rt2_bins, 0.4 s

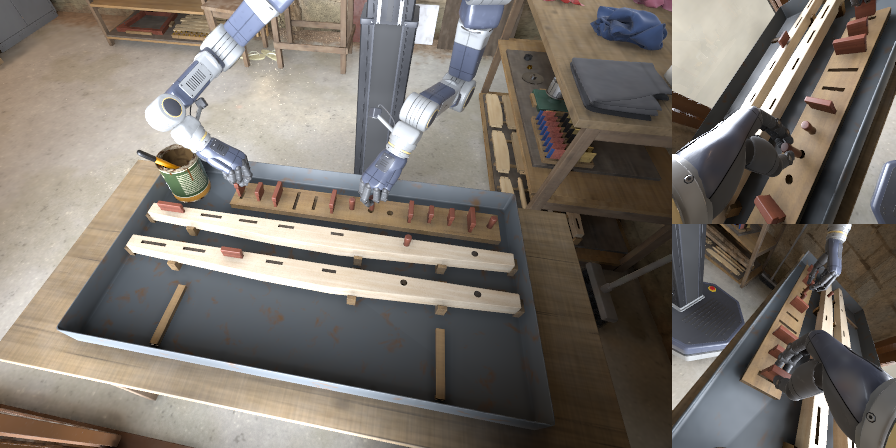R 380 -342 78, 0 0 -100, 0 100 0, 8, tips 15 34 124, 24 57 125, 6 57 125, -9 40 62, -21 40 56. L 381 22 78, 0 -1 -100, -82 57 -1, 9, tips 15 -35 124, 24 -58 125, 7 -60 125, -10 -40 62, -21 -40 56. Base. Camera 966 37 744, -58 -11 -80, -18 98 -1

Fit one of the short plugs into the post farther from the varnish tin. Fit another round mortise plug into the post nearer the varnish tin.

0 143 139 162 128 128 101 255 128 128 128 128 128 128 128 128 128 127 128 125 127 129 127 135 146 162 128 128 128 255 128 128 128 128 128 128 127 129 128 128 128 126 128 128 127 128 128 128
